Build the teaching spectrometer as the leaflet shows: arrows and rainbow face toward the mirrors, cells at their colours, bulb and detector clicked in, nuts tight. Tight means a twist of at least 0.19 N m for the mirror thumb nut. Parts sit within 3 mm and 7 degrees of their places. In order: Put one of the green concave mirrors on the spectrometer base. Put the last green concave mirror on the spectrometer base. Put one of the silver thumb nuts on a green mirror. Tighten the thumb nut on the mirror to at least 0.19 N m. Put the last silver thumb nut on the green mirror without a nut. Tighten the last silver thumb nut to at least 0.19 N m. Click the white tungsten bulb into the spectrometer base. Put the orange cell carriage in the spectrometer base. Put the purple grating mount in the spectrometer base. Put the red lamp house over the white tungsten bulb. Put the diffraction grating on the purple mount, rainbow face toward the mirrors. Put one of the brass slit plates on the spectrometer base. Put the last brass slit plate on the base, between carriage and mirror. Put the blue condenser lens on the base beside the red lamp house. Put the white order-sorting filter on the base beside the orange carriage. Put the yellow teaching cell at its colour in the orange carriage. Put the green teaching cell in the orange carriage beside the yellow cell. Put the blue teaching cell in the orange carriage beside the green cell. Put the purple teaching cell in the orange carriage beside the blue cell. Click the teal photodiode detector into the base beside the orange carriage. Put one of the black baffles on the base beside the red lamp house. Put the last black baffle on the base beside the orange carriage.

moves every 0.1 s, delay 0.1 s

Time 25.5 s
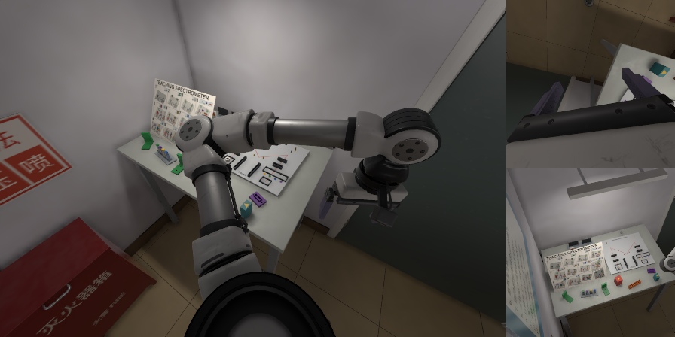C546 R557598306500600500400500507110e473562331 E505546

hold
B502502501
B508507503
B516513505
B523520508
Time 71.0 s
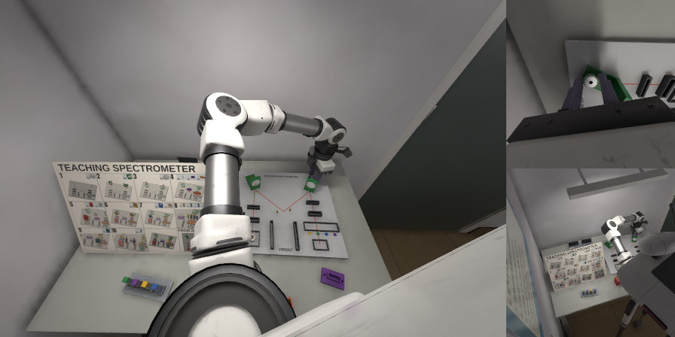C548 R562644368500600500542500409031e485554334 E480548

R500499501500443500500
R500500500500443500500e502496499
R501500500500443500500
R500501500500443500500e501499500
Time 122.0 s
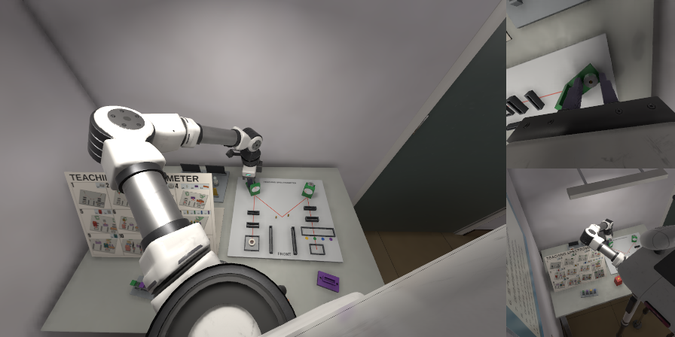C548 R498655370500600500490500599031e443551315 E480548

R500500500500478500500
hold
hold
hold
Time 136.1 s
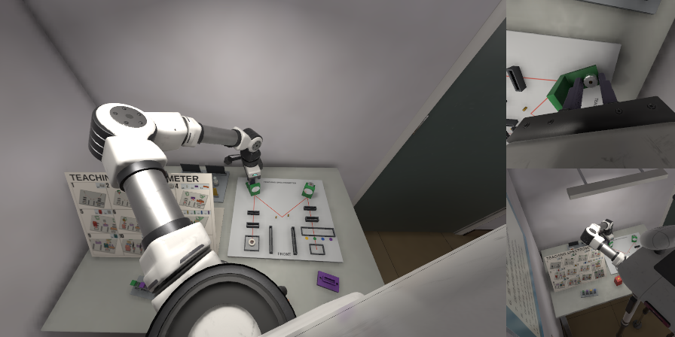C548 R498656370500600501470499595024e443551315 E480548

hold
R500500500500513500500
R500500500500536500500
R500500500500552500500
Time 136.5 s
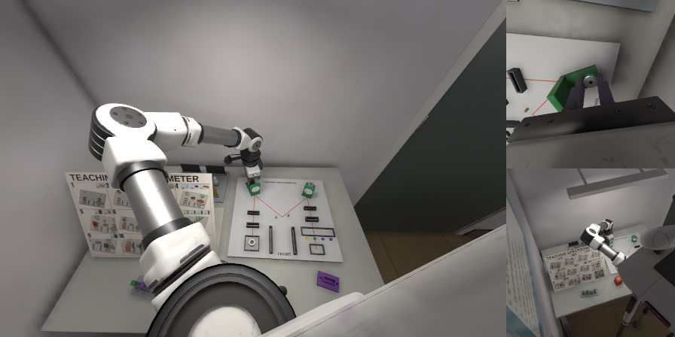C548 R498656370500600501485499599023e442553315 E480548

R500500500500557500500
R500500500500557500500
R500500500500558500500
R500500500500558500500
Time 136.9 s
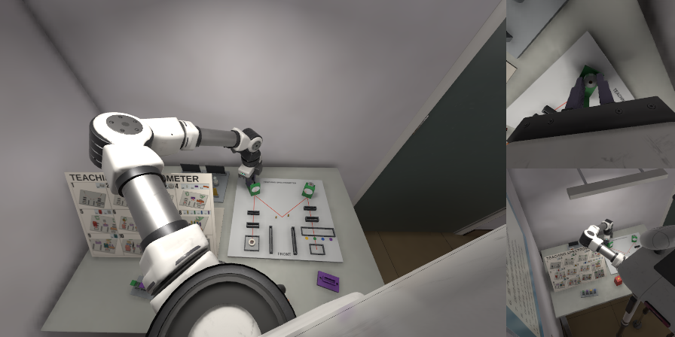C548 R498656370500600501564500577023e440557315 E480548

R500500500500558500500
R500500500500557500500
R500500500500557500500
R500500500500558501500
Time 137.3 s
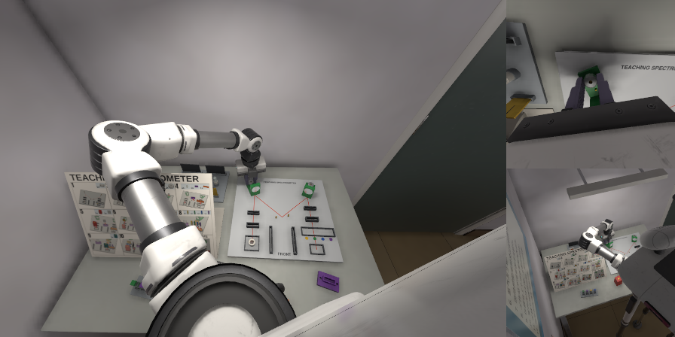C548 R498656370500600501600500501023e438560314 E480548

R500500500500558501500
R500500500500558500500
R500500500500558500500
R500500500500557500500
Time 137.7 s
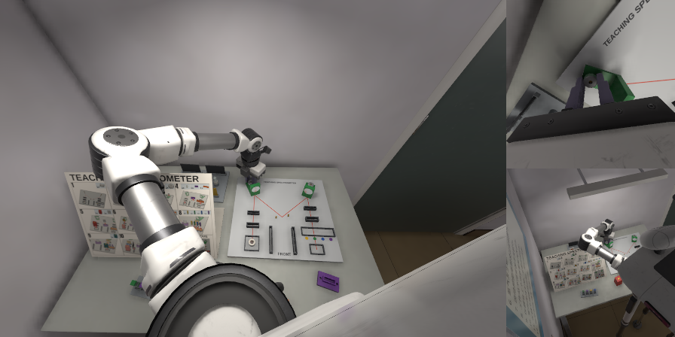C548 R498656370500600501565501424023e437563314 E480548

R500500500500557500500
R500500500500558500500
R500500500500558500500
R500500500500557501500
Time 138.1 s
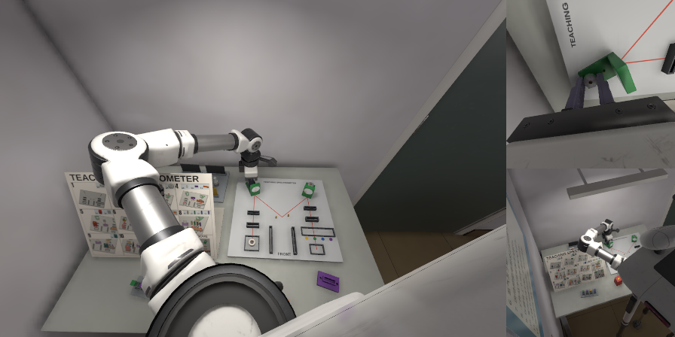C548 R498656370500600501485501401023e436565313 E480548

R500500500500557501500
R500500500500558500500
R501500500499558500500
R501500500499558500500
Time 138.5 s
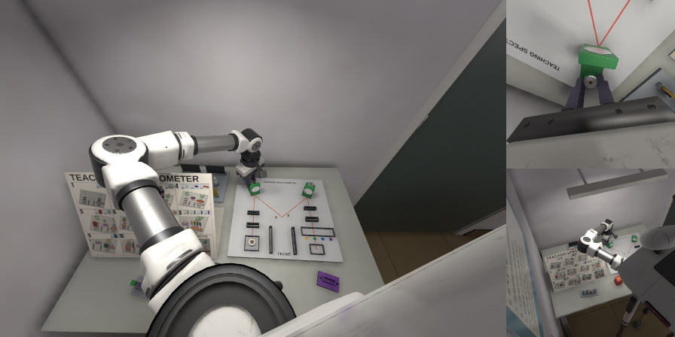C548 R498656370500600501415500447023e435567313 E480548

R501500500500558500500
R500500500500558500500
R500500500500557500500
R500500500500544500500
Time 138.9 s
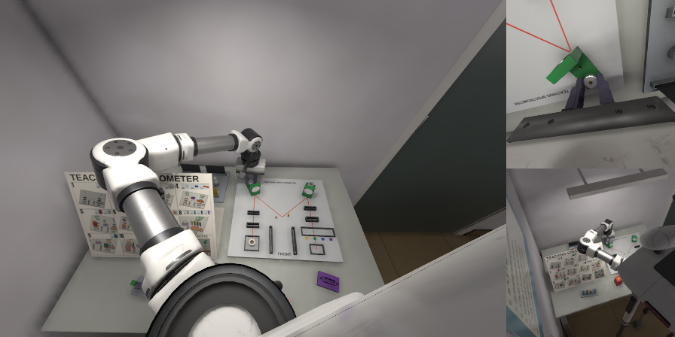C548 R498656370500600500405500530023e435569313 E480548

R501500500500522500500
hold
hold
R500500500500500500510
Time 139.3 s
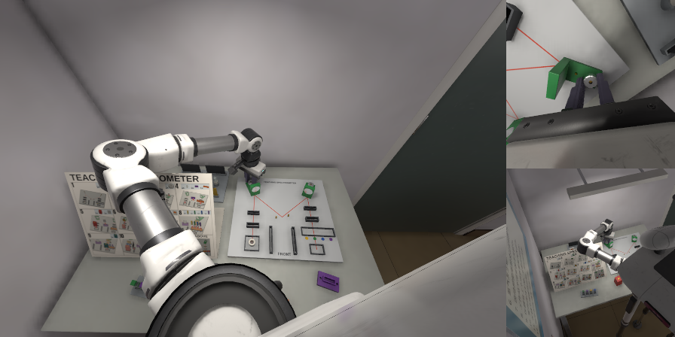C548 R498656370500600500418500557023e435569313 E480548

R500500500500500500508
hold
hold
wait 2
R500500500500496500500
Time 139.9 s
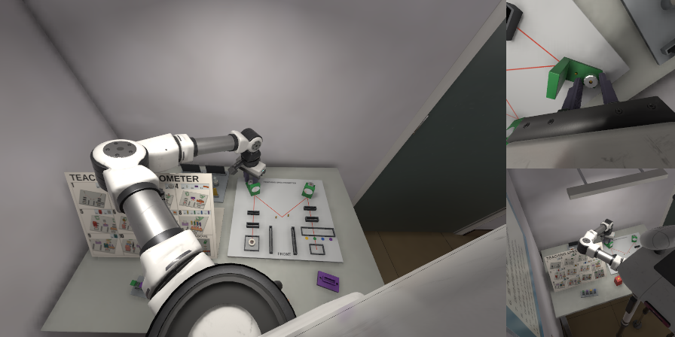C548 R498656370500600500418500557031e435569313 E480548

R500500500500477500500
R500500500500457500500
R500500500500447500500
R500500500500445500500
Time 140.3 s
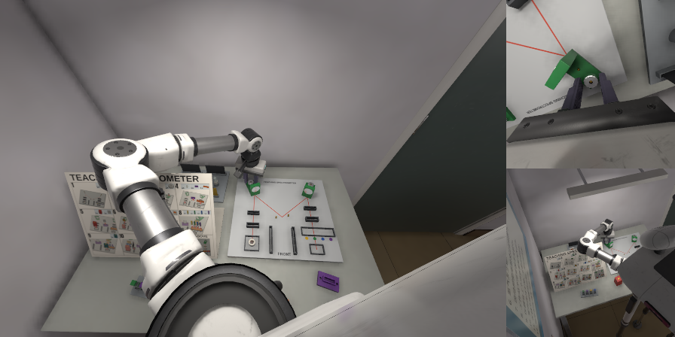C548 R498656370500600500400500507031e435568313 E480548

R500500500500445500500
R500500500500445500500
R500500500500445500500
R500500500500445500500
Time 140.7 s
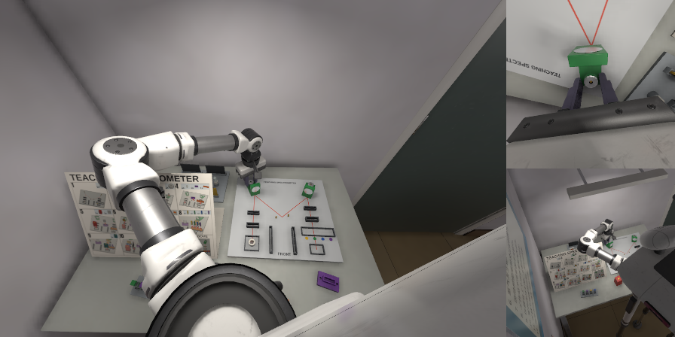C548 R498656370500600500427500431031e436567313 E480548

R500500500500445500500
R500500500500445500500
R500500500500445500500
R499500500500445500500
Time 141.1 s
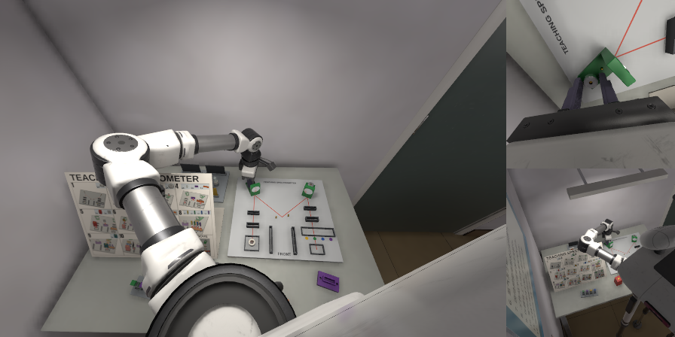C548 R498656370500600500501500400031e436565314 E480548

R499500500500445500500
R500500500501445500500
R501500500501445500500
R500499500500445500500
